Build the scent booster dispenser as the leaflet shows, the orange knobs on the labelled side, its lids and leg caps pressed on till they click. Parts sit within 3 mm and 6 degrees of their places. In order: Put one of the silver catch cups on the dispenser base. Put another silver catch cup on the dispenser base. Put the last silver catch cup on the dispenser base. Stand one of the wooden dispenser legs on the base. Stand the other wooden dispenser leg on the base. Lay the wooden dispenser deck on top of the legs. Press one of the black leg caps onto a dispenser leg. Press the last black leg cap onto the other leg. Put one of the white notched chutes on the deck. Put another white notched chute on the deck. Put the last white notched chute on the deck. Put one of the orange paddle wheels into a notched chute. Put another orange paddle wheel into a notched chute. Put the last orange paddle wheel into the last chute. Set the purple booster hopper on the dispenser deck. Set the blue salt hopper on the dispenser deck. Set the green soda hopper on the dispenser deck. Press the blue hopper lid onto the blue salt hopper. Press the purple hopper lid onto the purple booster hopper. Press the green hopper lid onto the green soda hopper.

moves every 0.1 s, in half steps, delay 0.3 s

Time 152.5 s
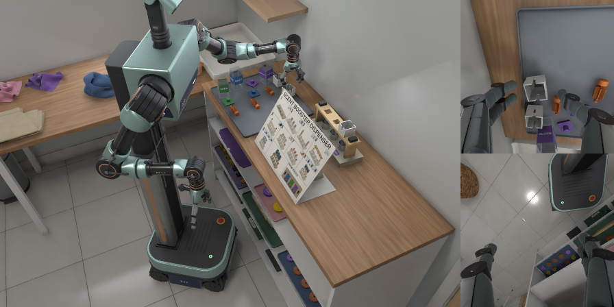C545 R449819487498599489531511595126t500425646i512574647m488574647e371760504 L557796673502599515407507464064t500541645i512460647m488460646e479748670

L490510586509496508500
L496516551506498505500
L497520520
L496514501
hold
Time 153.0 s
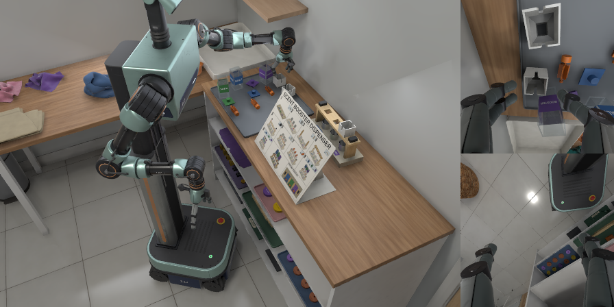C545 R449819487498599489531511595126t500425646i512574647m488574647e371760504 L549799701491597524409502459064t500541645i512460647m488460646e475739680

hold
hold
hold
hold
hold
L499496496
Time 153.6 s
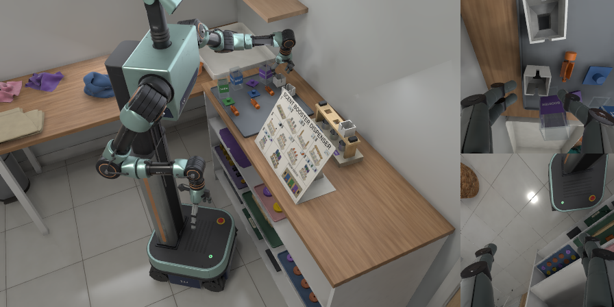C545 R449819487498599489531511595126t500425646i512574647m488574647e371760504 L549801702491597524409501459064t500541645i512460647m488460646e475740679

hold
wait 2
L497510503500502500500
L493524506
L494534508
L494536508
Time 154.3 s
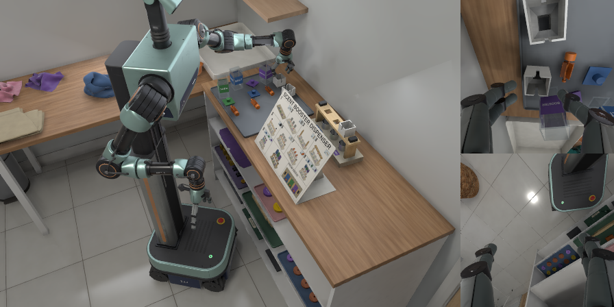C545 R449819487498599489531511595126t500425646i512574647m488574647e371760504 L549802702491597524408501460064t500541645i512460647m488460646e475740679

L495530506
L495524506t500496500i500504500m500504500
L497516503t500488500i500512500m500512500
L498508501m500512500
L498502501t500488500i500512500m500512500
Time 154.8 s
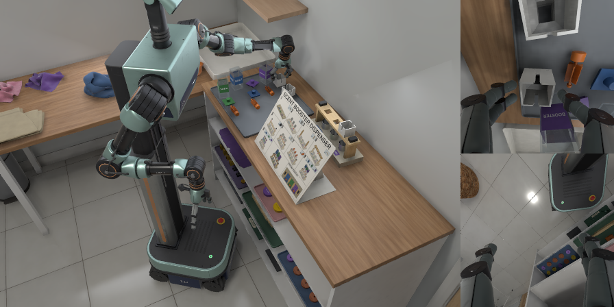C545 R449819487498599489531511595126t500425646i512574647m488574647e371760504 L548811705491597524408501460063t500541645i512460647m488460647e476743676

Lt500498499i500502499m500501499
Lt500491497i500506498m500506498
Lt500484495i500511497m500511497
Lt500483495i500512497m500512497
Lt500482496i500514497m500514497
L498494499
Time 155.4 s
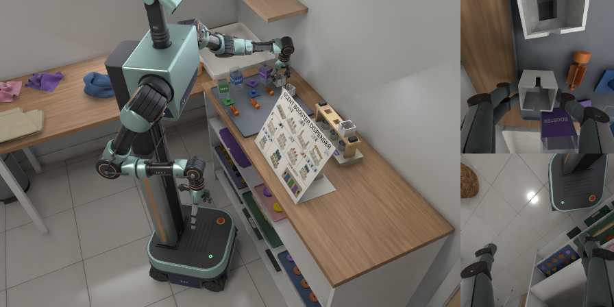C545 R449819487498599489531511595126t500425646i512574647m488574647e371760504 L548813705491597524408501460048t500533645i512468647m488468646e476744676

L499474498
L503448495500502500500
L510420483498510499500
L518404468494520500500
L529398444491534498500
L542406421491544496500
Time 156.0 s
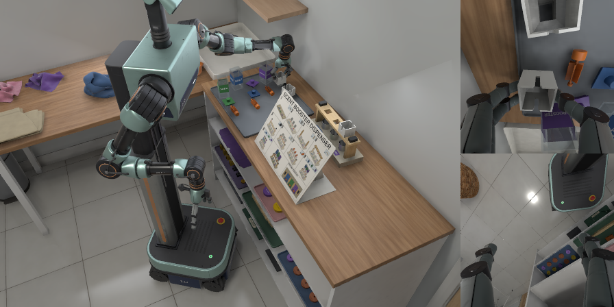C545 R449819487498599489531511595126t500425646i512574647m488574647e371760504 L548808705491597524408501460046t500532645i512468646m488468646e475742678

L548426407494548493500
L555440396493552490500
L558448391494554487500
L560452391496554487500
L564460390499556488500
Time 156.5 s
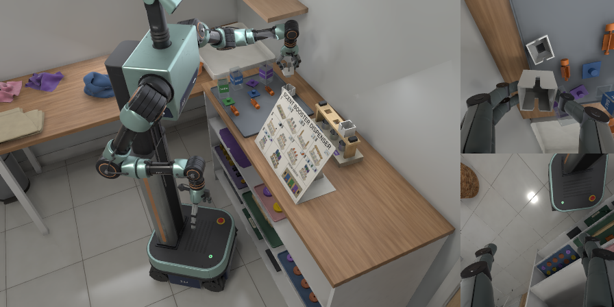C545 R449819487498599489531511595126t500425646i512574647m488574647e371760504 L558784689501598520400503491046t500532645i512468646m488468646e478737680

L564468392501556489500
L565478387504556493500
L563488386507554496500
L559496381509556502500
L550498377511558503500
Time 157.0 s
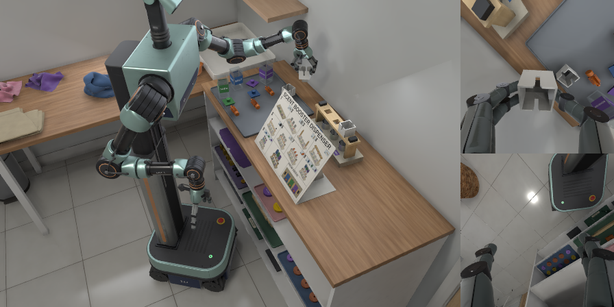C545 R449819487498599489531511595126t500425646i512574647m488574647e371760504 L575774660520597511410514541046t500532645i512468646m488468646e490745663

L539498376513558502500
L532498374513558502500
L521508392513548500500
L512520411510540499500
L503528453504524499500
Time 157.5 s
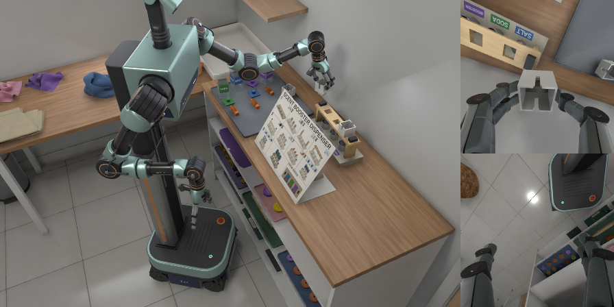C545 R449819487498599489531511595126t500425646i512574647m488574647e371760504 L591773628524597508443507582046t500532645i512468646m488468646e504747632

L499526484500510500500
L496518501
hold
hold
hold
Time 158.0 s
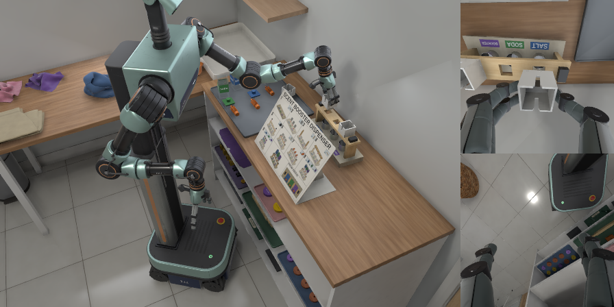C545 R449819487498599489531511595126t500425646i512574647m488574647e371760504 L594778609525597507469501595046t500532645i512468646m488468646e505747618

L498498501
L499502502
L499506502
L499510502
L498510501502498499500
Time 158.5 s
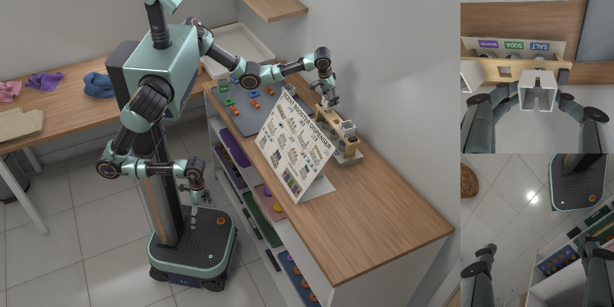C545 R449819487498599489531511595126t500425646i512574647m488574647e371760504 L594779609525597507469501595046t500532645i512468646m488468646e505747618

L498508501
L498508501
L498510501
L498510501
L498508499
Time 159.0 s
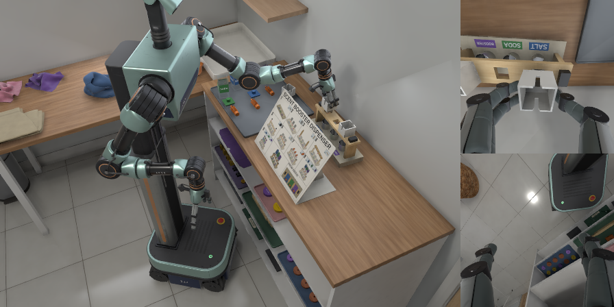C545 R449819487498599489531511595126t500425646i512574647m488574647e371760504 L595782610525596508468500595046t500532645i512468646m488468646e504748618

L498508499
L498508501
L496510501
L496510501
L498510501
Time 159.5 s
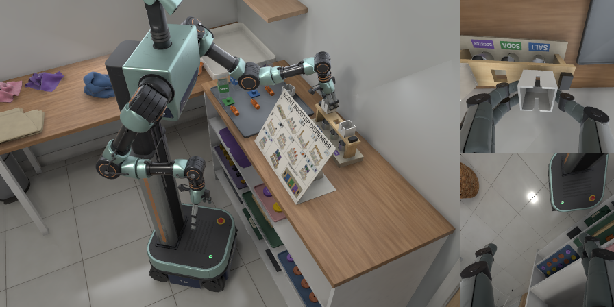C545 R449819487498599489531511595126t500425646i512574647m488574647e371760504 L595785610525596508468500595046t500532645i512468646m488468646e504748618

L498508501
L498508501
hold
hold
hold
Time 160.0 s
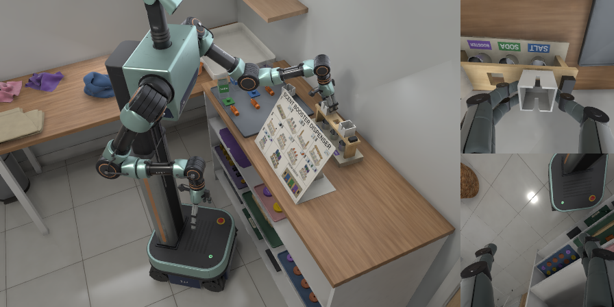C545 R449819487498599489531511595126t500425646i512574647m488574647e371760504 L595788610525597508468500595046t500532645i512468646m488468646e503749618

L498500501t500487497i500510498m500510498
L498498501t500495499i500504499m500504499
Lt500501500i500499500m500499500
L498498501t500502500i500498500m500498500
Lt500503500i500497500m500497500
Lt500504500i500496500m500496500
Lt500505500i500496500m500496500
hold
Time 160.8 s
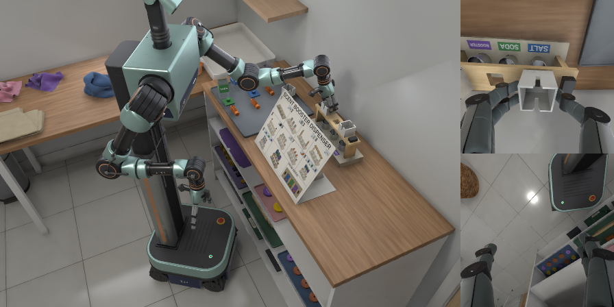C545 R449819487498599489531511595126t500425646i512574647m488574647e371760504 L595788610525596508468500595051t500534645i512466646m488466646e503749618

hold
hold
hold
L492474500
L482454503
L462454526498500501500
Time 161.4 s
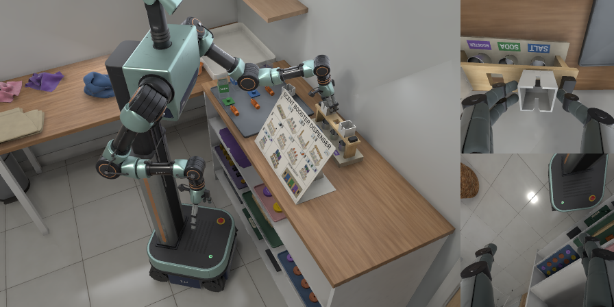C545 R449819487498599489531511595126t500425646i512574647m488574647e371760504 L595788610525596508468500595059t500539645i512462646m488462646e503749618

L444468558495498504500t500502500i500497500m500497500
L447478597492496507500
L463484623488494508500
L471498636486492515500
L468514632487490518500
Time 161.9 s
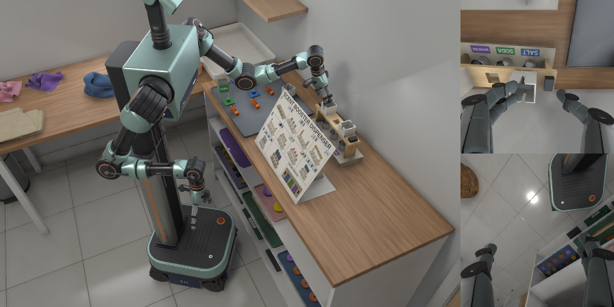C545 R449819487498599489531511595126t500425646i512574647m488574647e371760504 L585779620523597505467503594062t500540645i512461646m488461646e499753629

L458532619488490524500
L446546607489488528500
L437554606492486529500
L439552603492484529500
L445546606491484528500
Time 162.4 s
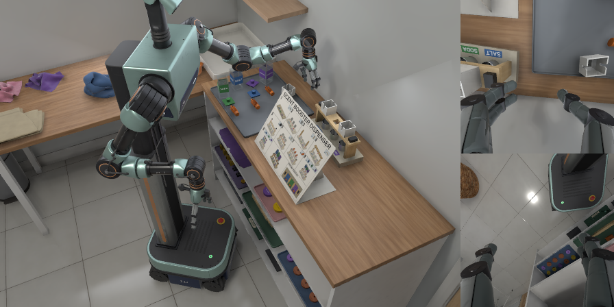C545 R449819487498599489531511595126t500425646i512574647m488574647e371760504 L576783651508600496459507591064t500541645i512460646m488460646e495747653

L459534602493484525500
L474526581494488521500
L484522551494492514500
L488524522496496507500
L490524503
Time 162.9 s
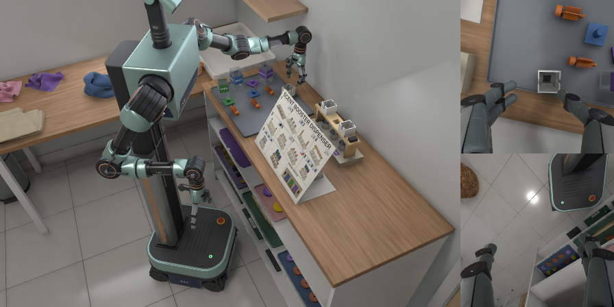C545 R449819487498599489531511595126t500425646i512574647m488574647e371760504 L562796680483597486445502583064t500541645i512460646m488460646e496738665

L493514496
hold
hold
hold
hold
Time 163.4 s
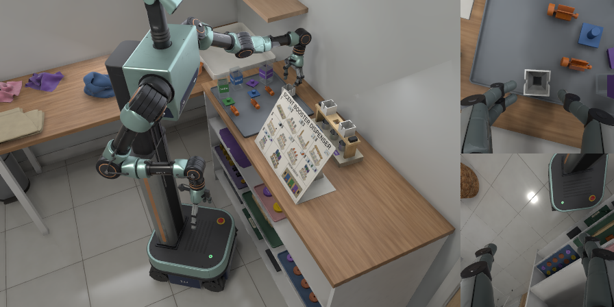C545 R449819487498599489531511595126t500425646i512574647m488574647e371760504 L560802682480596484443502582064t500541645i512460646m488460646e498736664

hold
L499496496
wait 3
L495510497
L490524495
L488534493
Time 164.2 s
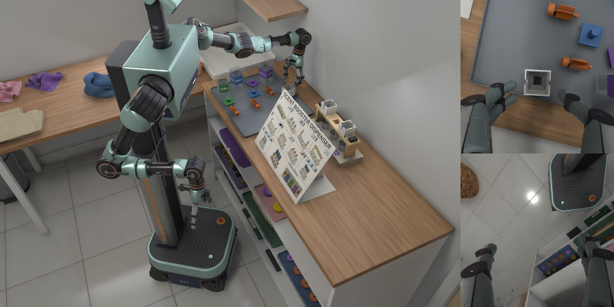C545 R449819487498599489531511595126t500425646i512574647m488574647e371760504 L560801682480597484443502582064t500541645i512460646m488460646e498736664

L490534493
L491530492
L492524494t500496500i500504500m500504500
L493518496t500488500i500512500m500512500
L495510497
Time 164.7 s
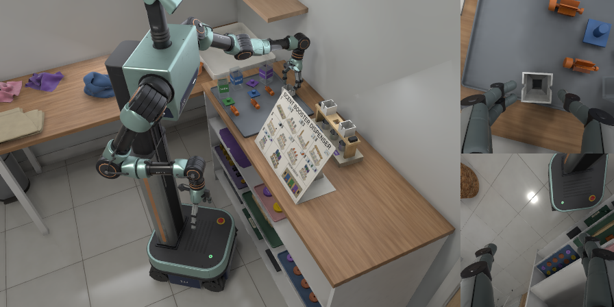C545 R449819487498599489531511595126t500425646i512574647m488574647e371760504 L559808681480597484443502582064t500541645i512460646m488460646e497738663

Lt500488500i500512500m500512500
Lt500498500i500501500m500501500
Lt500492498i500505499m500505499
L498500499t500485496i500510498m500510498
Lt500483495i500512497m500512497
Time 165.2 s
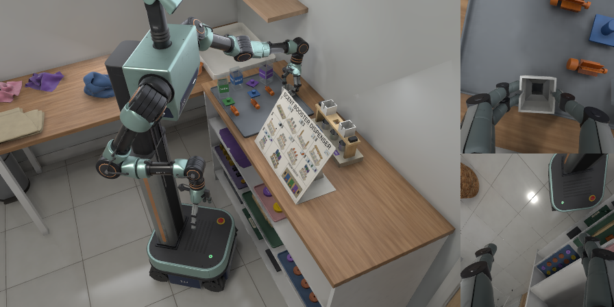C545 R449819487498599489531511595126t500425646i512574647m488574647e371760504 L558813680480597484443502582048t500533646i512468647m488468647e497739662

Lt500482495i500515497m500515497
L498494499
L498478499
L503456495501498498500i500514497
L519438472502490491500
L535428442502482487500
L536424417499478484500
L532420401497476482500
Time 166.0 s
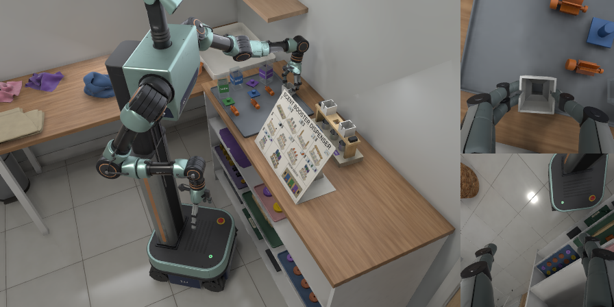C545 R449819487498599489531511595126t500425646i512574647m488574647e371760504 L558809680480597484443502582046t500531645i512468646m488468646e495740663

L524422395496474485500
L519424392492472488500
L521426394490468486500
L529424394488462487500
L542426400486458489500
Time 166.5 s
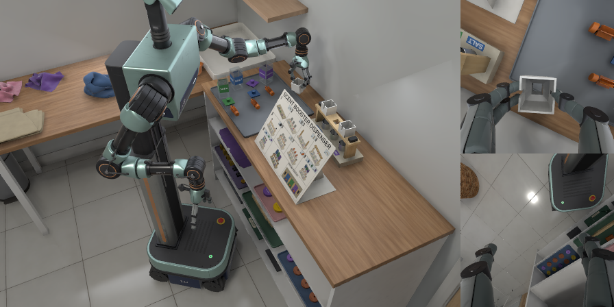C545 R449819487498599489531511595126t500425646i512574647m488574647e371760504 L567789659498598482429511569046t500531645i512468646m488468646e490744665

L553428403485454490500
L556432400483448492500
L549444398483446499500
L545460391482444503500
L543478390482442509500
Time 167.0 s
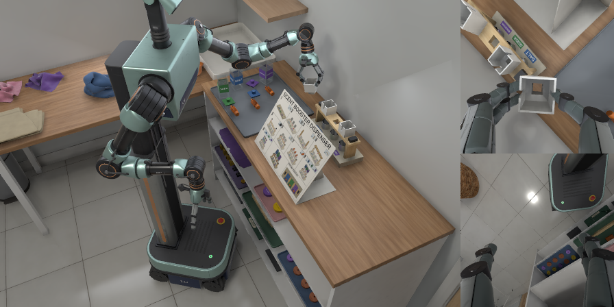C545 R449819487498599489531511595126t500425646i512574647m488574647e371760504 L578770631516595474411525538046t500531645i512468646m488468646e496746654

L548504407486448517500
L555524424492456521500
L550540444498468521500
L540546459501480518500
L524546468503488518500
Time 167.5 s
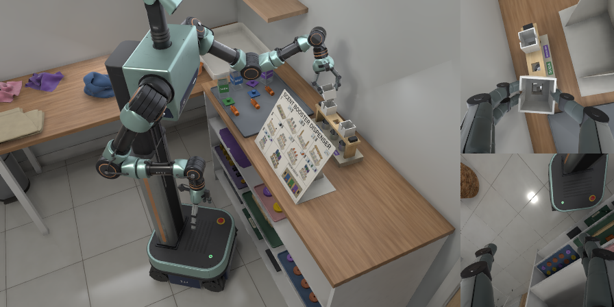C545 R449819487498599489531511595126t500425646i512574647m488574647e371760504 L592763604524593471403521487046t500531645i512468646m488468646e507744630

L511544472504492515500
L503538482505496509500
L498528494
L496516501
hold
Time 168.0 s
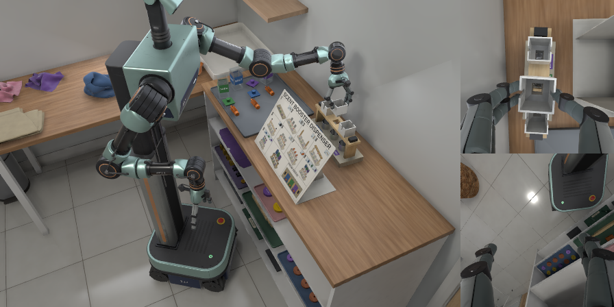C545 R449819487498599489531511595126t500425646i512574647m488574647e371760504 L601775592511596476405503468046t500531645i512468646m488468646e516730616

hold
hold
hold
hold
L497498503
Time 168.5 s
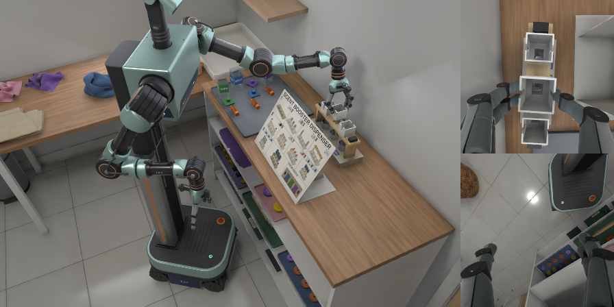C545 R449819487498599489531511595126t500425646i512574647m488574647e371760504 L601779591510597477405502468046t500531645i512468646m488468646e517730615

hold
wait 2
L498500501500498500500
L498504501
L496506501
L496508501
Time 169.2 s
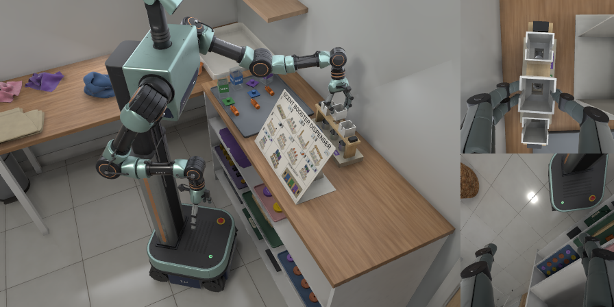C545 R449819487498599489531511595126t500425646i512574647m488574647e371760504 L601779592510597477405502468046t500531645i512468646m488468646e516730615

L498508501
L498508501
L498508499
L496510499
L496510501
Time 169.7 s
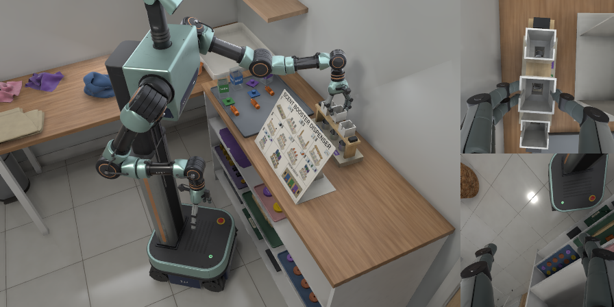C545 R449819487498599489531511595126t500425646i512574647m488574647e371760504 L602782592510597477406502467046t500531645i512468646m488468646e516730615

L498508501
L498508501
L498506501
L496508501
L496510501
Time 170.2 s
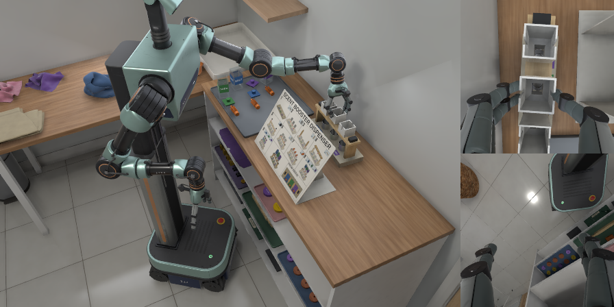C545 R449819487498599489531511595126t500425646i512574647m488574647e371760504 L601785592510597477406502467046t500531645i512468646m488468646e516731615

L498510501
L498508501
L498504501
hold
hold
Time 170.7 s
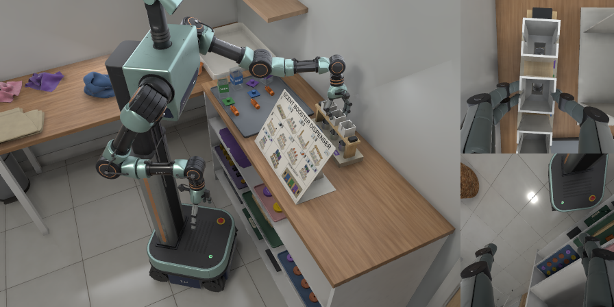C545 R449819487498599489531511595126t500425646i512574647m488574647e371760504 L601788592510597477406502467046t500531645i512468646m488468646e516731615

hold
L496500501t500491498i500507499m500507499
L496498501t500499500i500500501m500500501
Lt500502500i500498500m500499500
Lt500503500i500497500m500497500
Lt500503500i500496500m500496500
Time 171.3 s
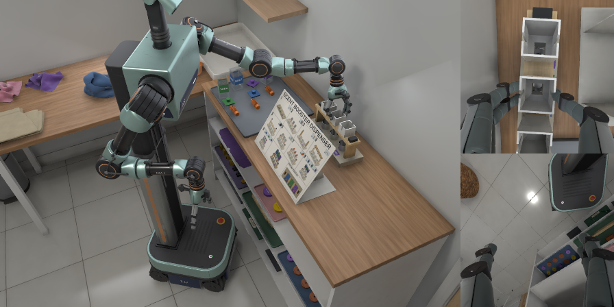C545 R449819487498599489531511595126t500425646i512574647m488574647e371760504 L601788592511597477406502467046t500532645i512468646m488468646e516731615

Lt500505500i500495500m500495500
Li500497500m500497500
hold
L498492501
L495474506
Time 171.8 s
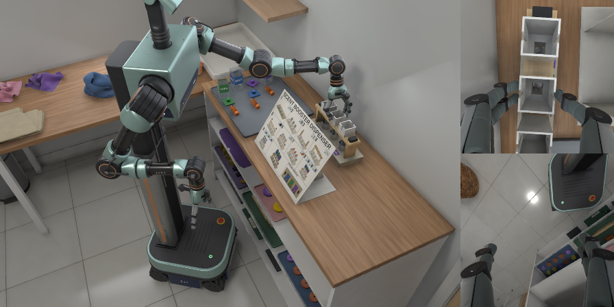C545 R449819487498599489531511595126t500425646i512574647m488574647e371760504 L601788592510597477406502467056t500537645i512463647m488463647e516731615

L492456515
L482456537497504497500
L471464556496510493500t500505500i500495500m500495500
L454474570495518491500t500514500i500487500m500487500
L438480574497526490500t500514500i500486500m500486500
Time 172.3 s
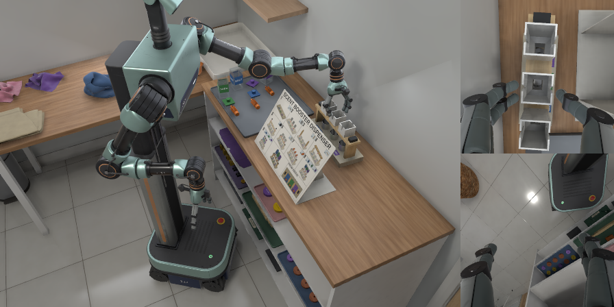C545 R449819487498599489531511595126t500425646i512574647m488574647e371760504 L601782594511597476405503467059t500538645i512463647m488462647e515732616

L421484579499534488500
L411482580500540487500t500505500
L406484584501548489500
L404490586504556491500
L401510581503560497500i500499500m500499500
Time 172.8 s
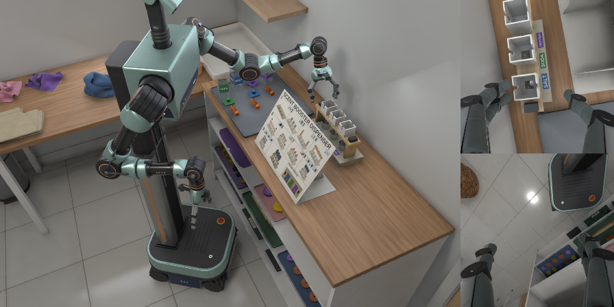C545 R449819487498599489531511595126t500425646i512574647m488574647e371760504 L586776613515595472401512489086t500552645i512449647m488449647e504747634

L402532570503558503500
L404550563505556509500
L407562559504552515500
L409566560503548518500
L413564565501546518500
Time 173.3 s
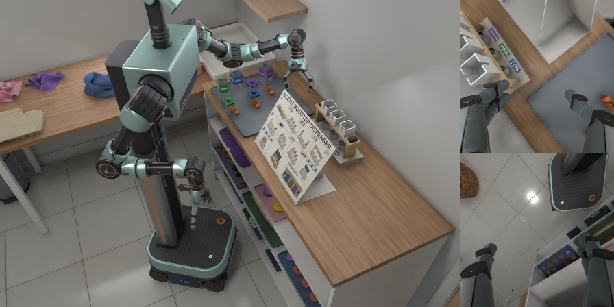C545 R449819487498599489531511595126t500425646i512574647m488574647e371760504 L560779633504595470409516538088t500553645i512448647m488448647e485749663

L415562573499546517500
L417560580497546518500
L425554585495544518500
L427552586495542518500
L435542571494534514500
